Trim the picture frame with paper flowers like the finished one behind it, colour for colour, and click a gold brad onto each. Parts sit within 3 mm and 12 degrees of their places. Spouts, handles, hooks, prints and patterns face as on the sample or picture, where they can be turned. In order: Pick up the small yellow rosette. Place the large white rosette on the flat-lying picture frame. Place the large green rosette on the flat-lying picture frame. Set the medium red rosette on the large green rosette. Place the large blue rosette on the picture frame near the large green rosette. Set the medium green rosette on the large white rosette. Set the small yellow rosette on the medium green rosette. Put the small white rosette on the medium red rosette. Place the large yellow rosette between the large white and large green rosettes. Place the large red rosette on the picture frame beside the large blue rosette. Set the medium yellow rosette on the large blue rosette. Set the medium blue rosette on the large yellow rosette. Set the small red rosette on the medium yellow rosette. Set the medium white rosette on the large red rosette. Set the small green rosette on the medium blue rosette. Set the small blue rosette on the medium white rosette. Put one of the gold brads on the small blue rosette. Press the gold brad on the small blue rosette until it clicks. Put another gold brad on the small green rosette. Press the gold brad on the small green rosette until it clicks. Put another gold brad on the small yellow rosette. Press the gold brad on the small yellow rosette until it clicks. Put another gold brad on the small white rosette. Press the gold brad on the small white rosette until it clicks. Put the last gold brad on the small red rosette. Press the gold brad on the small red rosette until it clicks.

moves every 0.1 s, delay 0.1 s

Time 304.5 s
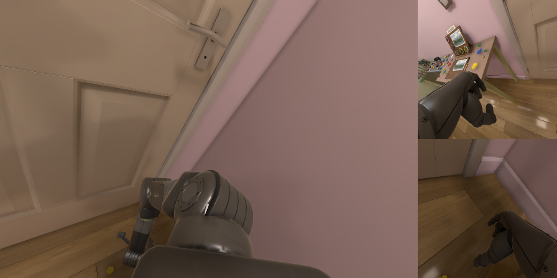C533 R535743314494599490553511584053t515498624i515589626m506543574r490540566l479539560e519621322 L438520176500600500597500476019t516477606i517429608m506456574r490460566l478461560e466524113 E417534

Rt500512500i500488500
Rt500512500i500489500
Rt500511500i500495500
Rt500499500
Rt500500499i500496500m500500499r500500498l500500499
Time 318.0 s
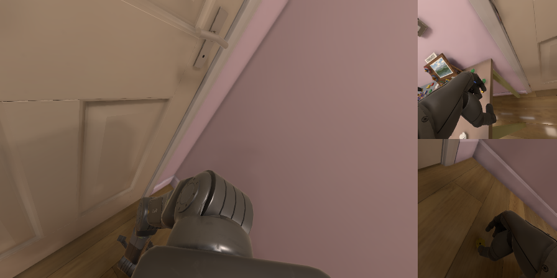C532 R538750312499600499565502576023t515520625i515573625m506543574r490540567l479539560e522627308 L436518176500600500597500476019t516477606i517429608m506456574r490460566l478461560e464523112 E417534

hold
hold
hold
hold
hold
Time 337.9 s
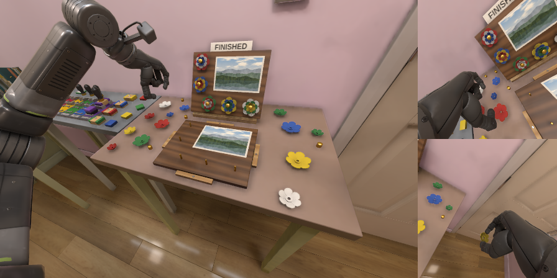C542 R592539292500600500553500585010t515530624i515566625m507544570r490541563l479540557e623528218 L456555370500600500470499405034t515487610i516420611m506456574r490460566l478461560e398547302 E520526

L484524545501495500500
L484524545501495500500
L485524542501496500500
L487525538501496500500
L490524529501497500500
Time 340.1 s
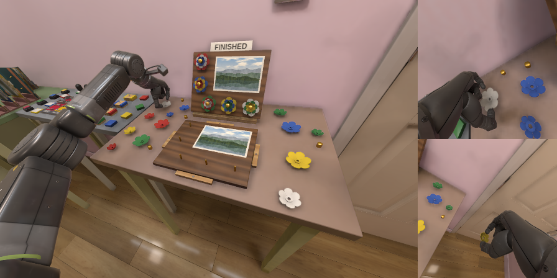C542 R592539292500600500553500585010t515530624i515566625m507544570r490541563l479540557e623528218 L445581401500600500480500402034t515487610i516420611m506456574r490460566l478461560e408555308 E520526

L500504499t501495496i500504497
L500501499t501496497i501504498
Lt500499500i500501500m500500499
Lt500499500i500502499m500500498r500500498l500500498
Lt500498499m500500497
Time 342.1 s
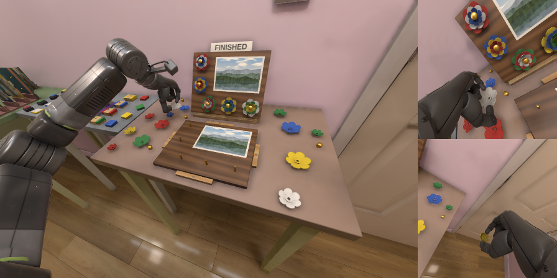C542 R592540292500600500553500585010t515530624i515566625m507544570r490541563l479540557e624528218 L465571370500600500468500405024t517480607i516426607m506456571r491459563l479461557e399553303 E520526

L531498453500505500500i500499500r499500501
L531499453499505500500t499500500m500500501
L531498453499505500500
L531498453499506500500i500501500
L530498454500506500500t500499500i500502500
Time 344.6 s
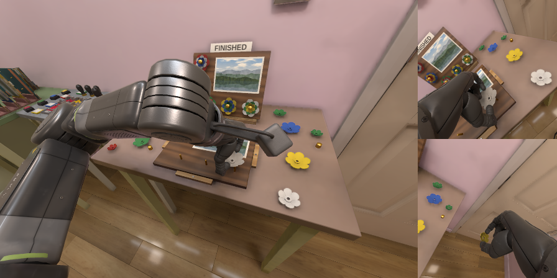C542 R592540292500600500553500585010t515530624i515566625m507544570r490541563l479540557e623529218 L508572307500600500446500416024t516480606i516426607m506456572r490459564l479461557e424547314 E520526

L503506497m500500501l500500501
L501505499
L499505499t501500500r500500501
L499504499
L499506499t501500500
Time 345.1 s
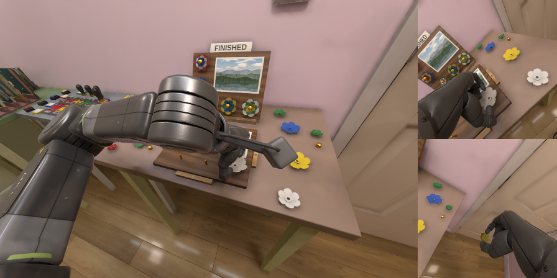C542 R592540292500600500553500585010t515530624i515566625m507544570r490541563l479540557e623529218 L509576306500600500446500416024t516480606i516426607m506456572r490460565l478461558e425548314 E520526

L499508499t499500500r500500499
L499509499t498501500i500499500
L499507500t498502500i500498500
Lt498502501i500497500
Lt500503502i499497501
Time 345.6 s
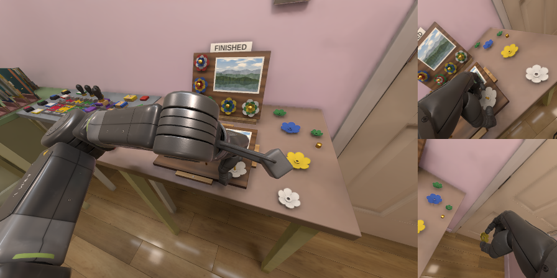C542 R592540292500600500553500585010t515530624i515566625m507544570r490541563l479540557e623529218 L509579306500600500446500416027t514482607i516424607m506456573r490460564l478461558e424551314 E520526

L499497499t500505504i499495504r500500501
L499494499t501504502m500500501l500500501
L496488501r500500502
L491483504m500500501l501500501
L481483509m500500501
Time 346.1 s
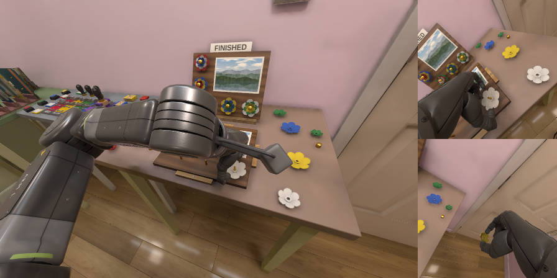C542 R592540292500600500553500585010t515530624i515566625m507544570r490541563l479540557e623529218 L508575307500600500446500416034t515487610i515419611m506456573r490460566l478461559e423549314 E520526

L470488514e465498488
L460493519
L455496521
L453499523
L453499523
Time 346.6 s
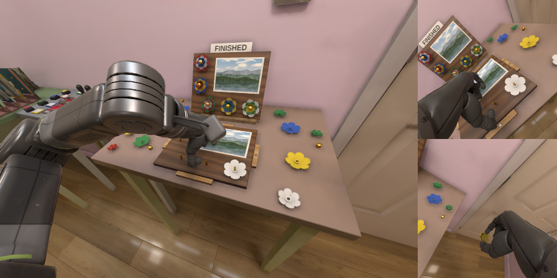C542 R592540292500600500553500585010t515530624i515566625m507544570r490541563l479540557e623529218 L491572316500600500446500416034t515487609i515419611m506456574r490460566l479461559e406550307 E520526

L453499523
L454499522
L454499522
L454499523
L453499523
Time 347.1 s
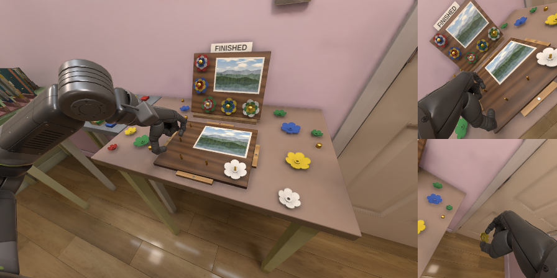C542 R592540292500600500553500585010t515530624i515566625m507544570r490541563l479540557e624529218 L465572330500600500446500416034t515487609i515419611m506456574r490460566l479461559e382555288 E520526

L453499523
L455500522
L458503520
L465506517
L473510513
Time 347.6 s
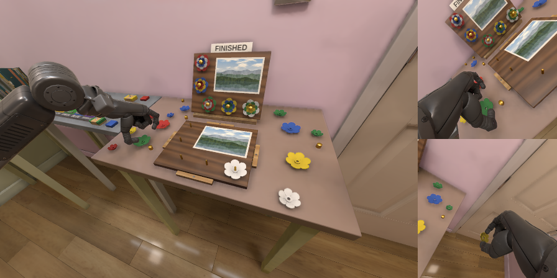C542 R592540292500600500553500585010t515530624i515566625m507544570r490541563l479540557e624529218 L443574341500600500446500416034t515487609i515419611m506456574r490460566l479461559e373555275 E520526

L483512508
L491510503
L498506500
L500502499
hold
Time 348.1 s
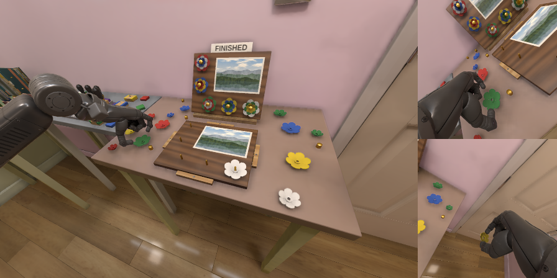C542 R592540292500600500553500585010t515530624i515566625m507544570r490541563l479540557e624529218 L438579344500600500446500416034t515487609i515419611m506456574r490460566l479461559e371555272 E520526

hold
L500504499
L499509499
L499510499
L500507499t501497497i501503496
L501504499t501495497i501505496
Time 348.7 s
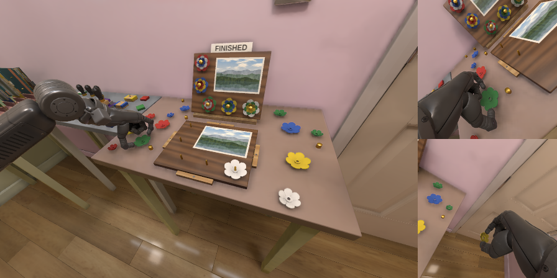C542 R592540292500600500553500585010t515530624i515566625m507544570r490541563l479540557e624529218 L437582344500600500446500416034t515487609i515419611m506456574r490460566l479461559e370555271 E520526

L500502499t501495498i501505498
Li500502499m500500499
L500500499i500502500m500500498r500500498l500500498
Lt500498499m500500497r500500497
Ll500500498
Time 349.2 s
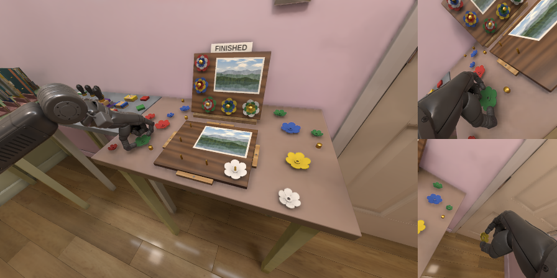C542 R592540292500600500553500585010t515530624i515566625m507544570r490541563l479540557e624529218 L437583344500600500446500416028t516483607i516424607m506456573r490460565l479461558e370556271 E520526

Lm500500498l500500498
L500498499r500500499
L500495499
L501491499500501500500
L504482497501502500500
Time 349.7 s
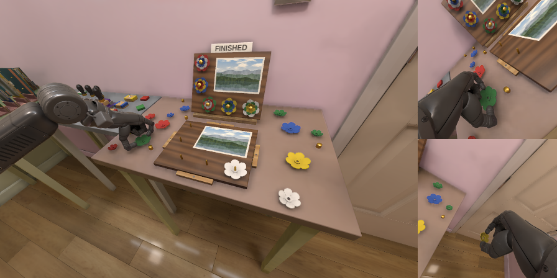C542 R592540292500600500553500585010t515530624i515566625m507544570r490541563l479540557e624529218 L437583344500600500446500416026t516481606i516424608m506456570r490460562l478461556e371556271 E520526

L509476494501503500500
L520474488500507500500
L532478482500511500500e510497519
L541485477500513500500e510497519
L545492474500515500500
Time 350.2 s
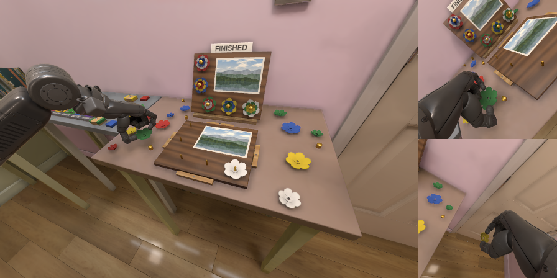C542 R592540292500600500553500585010t515530624i515566625m507544570r490541563l479540557e624529218 L447572338500600500436500423025t516481606i516424608m506456570r490460562l478461556e375555278 E520526

L545496473499515500500
L541496475500514500500
L535496478500512499500
L528497483500510499500t500499500i500502499
L519498489500507499500
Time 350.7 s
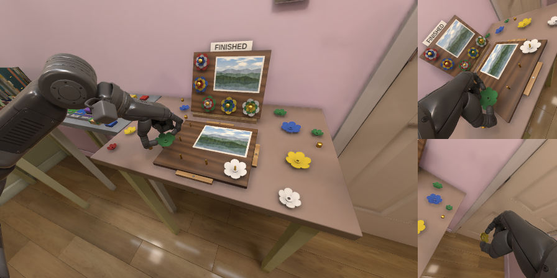C542 R592539292500600500553500585010t515530624i515566625m507544570r490541563l479540557e624528218 L467570326500600500420500441025t516481606i516425608m506456570r490460562l478461556e382554288 E520526

L511499493500504500500t500498500
L505499496
Lt500499500
Li500500501l501500501
Lm500500501r500500501
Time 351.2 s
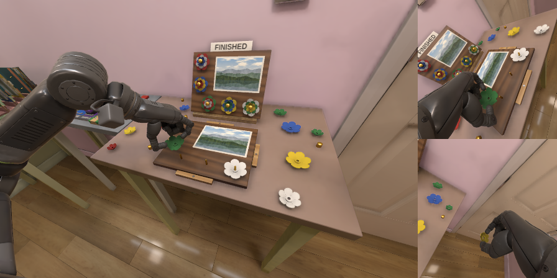C542 R592539292500600500553500585010t515530624i515566625m507544570r490541563l479540557e623528218 L472570323500600500417500445023t516480606i516426607m506456570r490460562l478461556e383554290 E520526

hold
Lr500500501l500500501
Lt500501500m500500501r500500501
hold
Lm500500501
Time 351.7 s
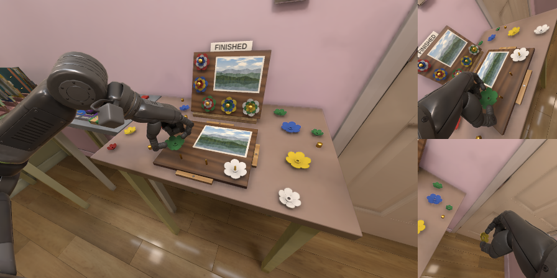C542 R592539292500600500553500585010t515530624i515566625m507544570r490541563l479540557e624529218 L472570324500600500417500445024t516480606i516426608m506456572r490460564l479461558e383554290 E520526

Lm500500501l500500501
Lr500500501
hold
hold
L502501496499500499500
L504502492498500498500
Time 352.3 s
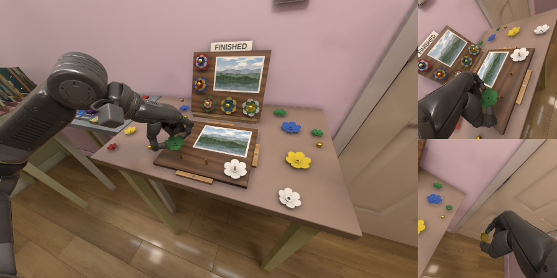C542 R592539292500600500553500585010t515530624i515566625m507544570r490541563l479540557e624528218 L472570323500600500417500445025t516481606i516426608m506456573r490460565l478461559e383554290 E520526

L505503490497500498500
L505504491497500498500
L504505493
L503506494498500499500
L502505496
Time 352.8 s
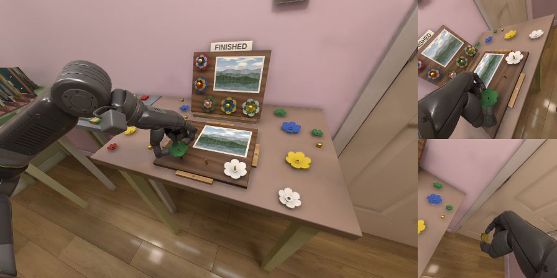C542 R592539292500600500553500585010t515530624i515566625m507544570r490541563l479540557e624529218 L474573320503600496417500445025t516481606i516426608m506456573r490460565l478461559e383555289 E520526

L500505498
L500504500
L500505499
L500507499
L500509499i500499500
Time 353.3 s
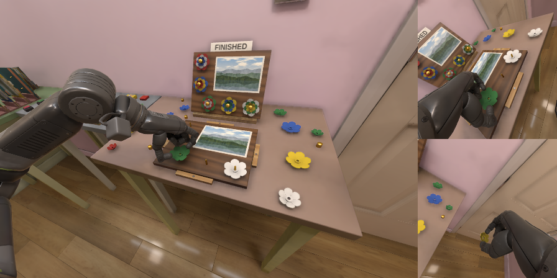C542 R592539292500600500553500585010t515530624i515566625m507544570r490541563l479540557e624529218 L475576319503600495417500445025t516481606i516426608m506456573r490460565l478461559e382556289 E520526

L500508499t500502500i500498500
L500505499t499503501i500497500
Lt499503501i499497500
L500499499t499504504i499495503
L500495499t500503503m500500501r500500501
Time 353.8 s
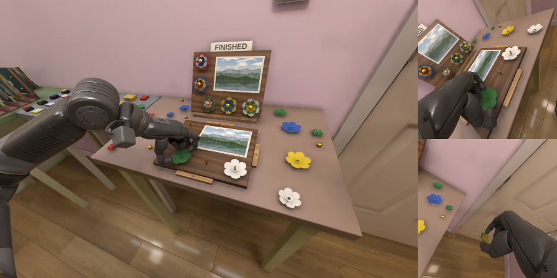C542 R592539292500600500553500585010t515530624i515566625m507544570r490541563l479540557e624529218 L475579319503600495417500445030t515484608i516421609m506456573r490460565l478461559e382557288 E520526

L499490500t501498499i501503499m500500502l500500501
L496485505501498500500t500498499i500503499m500500501
L491483513501495500500m500500498r500500498l501500499
L483486524501490501500t500498498i500501498m500500501r500500501l501500500
L476491533500486501500t500500499i500500499m500500499r500500499
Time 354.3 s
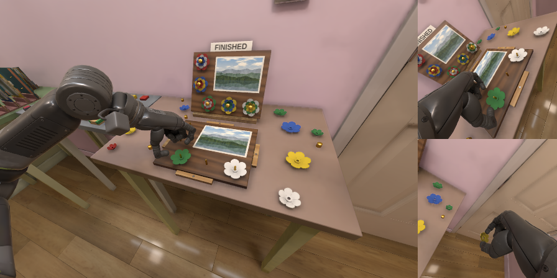C542 R592539292500600500553500585010t515530624i515566625m507544570r490541563l479540557e623528218 L471573325503600496421500439029t516483608i516423609m506457573r490460565l479461559e382555288 E520526

L472495540501484501500m500500499r500500499l500500499e497497496
L470498543501483501500t500499499i500501499m500500501r500500501l500500501e498497497
L469499543501483501500i500501499r500500501l500500501
L469500543501483501500
L469499544501482502500
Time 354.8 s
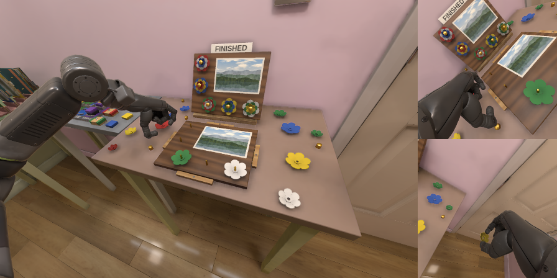C542 R592540292500600500553500585010t515530624i515566625m507544570r490541563l479540557e624529218 L456573347503600497442499418027t516482606i516424607m506457574r490460566l479461560e381556288 E520526

L470499543501482502500
L471498542501483502500
L471499542502483502500
L472501541502484501500
L474504538502485501500
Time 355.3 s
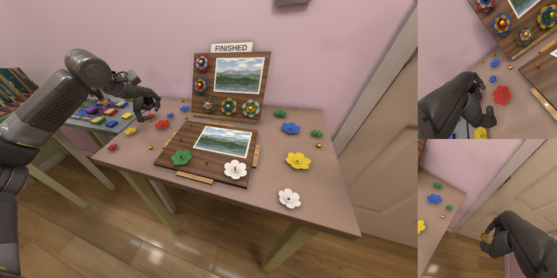C542 R592540292500600500553500585010t515530624i515566625m507544570r490541563l479540557e624529218 L440573370501600499470499405026t516482606i516424607m506457575r490460566l479461560e386556292 E520526

L480508530501488501500e509499509
L485510522501490501500e506499506
L492510512
L497508505501498501500
L500504501
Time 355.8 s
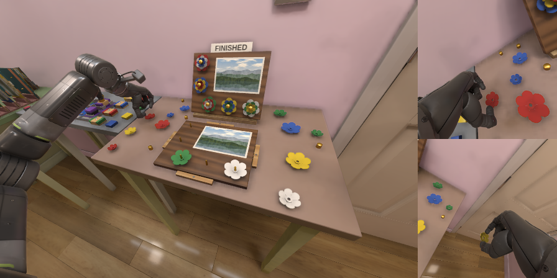C542 R592540292500600500553500585010t515530624i515566625m507544570r490541563l479540557e624529218 L433578380500600499483499401026t516482606i516424607m506457575r490460566l479461560e388556295 E520526

L501500499
hold
hold
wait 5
L500503499
L499509499
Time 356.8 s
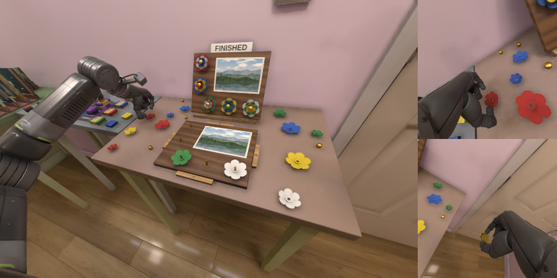C542 R592540292500600500553500585010t515530624i515566625m507544570r490541563l479540557e624529218 L434579380500600500483500401026t516482606i516424607m506457575r490460566l479461560e388556294 E520526

L499510499
L500508499t500498500i500502500
L501504499t501496500i501505500
hold
L500500499t501497500i501505500
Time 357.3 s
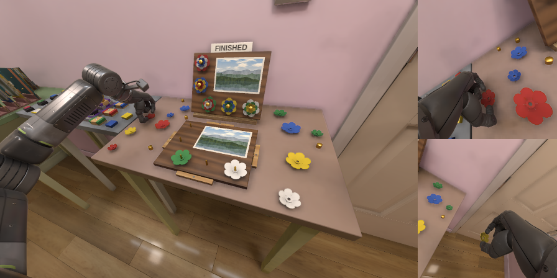C542 R592540292500600500553500585010t515530624i515566625m507544570r490541563l479540557e624529218 L433583380500600500483500401021t516479606i517428607m506457575r490460566l479461560e387558294 E520526

hold
hold
Lt500502500i500501500m500500499l500500499
Lm500500497r500500498l500500498
L500498499t499500500i500502500r500500497
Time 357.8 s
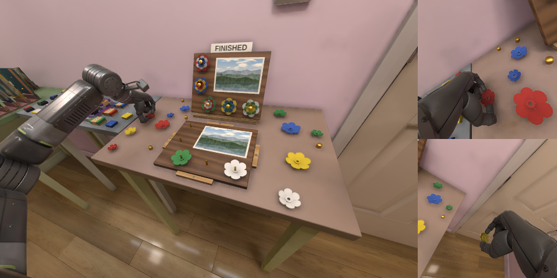C542 R592540292500600500553500585010t515530624i515566625m507544570r490541563l479540557e624529218 L433583380500600500483500401020t517479606i517430607m506457574r490460566l479461559e387558294 E520526

L501495499t500499500m500500497l500500498
L501490498i500502500r500499498
L502482496t500498500
L505476491501501500500m500500499
L512475481500503500500i500502500l501500499
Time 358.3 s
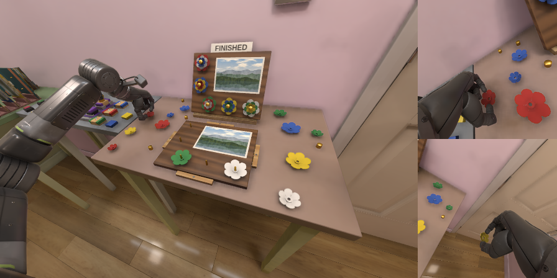C542 R592540292500600500553500585010t515530624i515566625m507544570r490541563l479540557e624529218 L434578379500600500483500401018t517477606i517432607m506456570r490459562l478461557e388556294 E520526

L519479471500504500500t500499500
L525485462500505500500
L528492457500506500500t500499500
L529497456499506500500m500500501r500500501l500500501
L529498455499506500500e494498494
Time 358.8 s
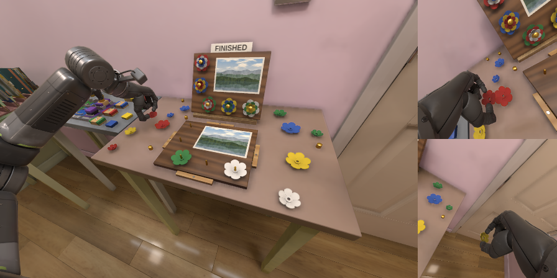C542 R592540292500600500553500585010t515530624i515566625m507544570r490541563l479540557e624529218 L446571361500600501474500403016t516476607i517434608m506456570r490459562l479461556e384555291 E520526

L529498455499507499500i500501500m500500502e497496496
L529498455500507500500r500501501l500500501e497497497
L529497455500507500500
L529498456499506500500m500500501
L528497458499506499500r500500501
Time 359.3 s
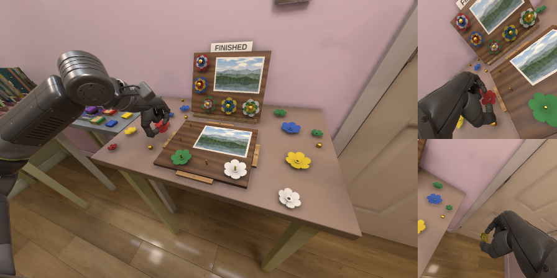C542 R592540292500600500553500585010t515530624i515566625m507544570r490541563l479540557e624529218 L461571338500600501463500407016t516476607i517434608m506457572r490460564l479461558e383553290 E520526

L526498461499506500500
L522498467499505500500l500500501
L517498474500504500500
L511498482
L506498489500502500500
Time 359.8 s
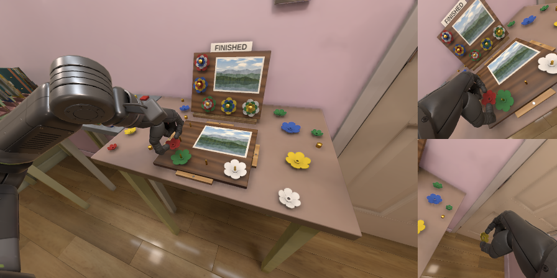C542 R592540292500600500553500585010t515530624i515566625m507544570r490541563l479540557e624529218 L471570323500600501456501410016t516476607i517434608m506457572r491460565l478461559e387552293 E520526

L503499494
hold
L500499499
Lm500500501
hold
L501499499
L503501498t501500500
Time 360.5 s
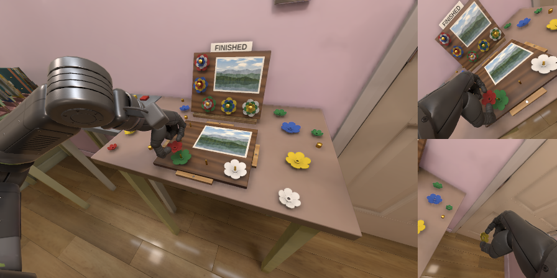C542 R592540292500600500553500585010t515530624i515566625m507544570r490541563l479540557e624529218 L472570321500600500455500411016t516476607i517434608m506457573r491460565l478461559e388552294 E520526

L505503497
L505504496
L504504497
L503504498
L502505498
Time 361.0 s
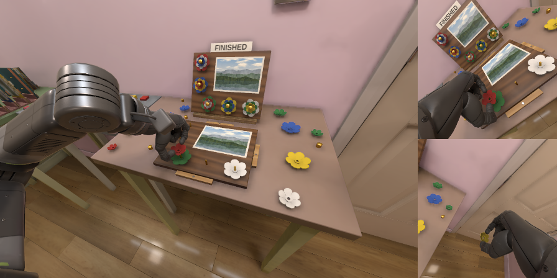C542 R592540292500600500553500585010t515530624i515566625m507544570r490541563l479540557e624529218 L474572320500600500455500411016t517476607i517434608m506457573r491460565l478461559e389553296 E520526

L501505498
L500505499t499500500
L500504499
L500505499
L500506499t501500500
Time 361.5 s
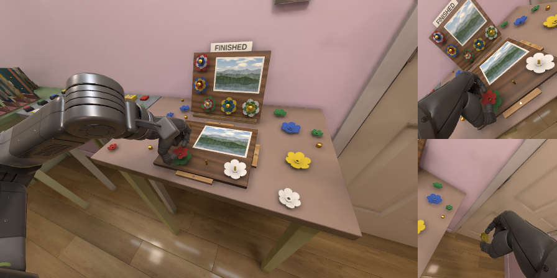C542 R592540292500600500553500585010t515530624i515566625m507544570r490541563l479540557e624529218 L475576320500600500455500411016t517476607i517434608m506457573r491460565l478461559e389554296 E520526

L500506499t501501500i500499500
L500505499t501502500i500498500
Lt500503500i500497500
Lt499504500i499497500
L499496500t498507500i499492500
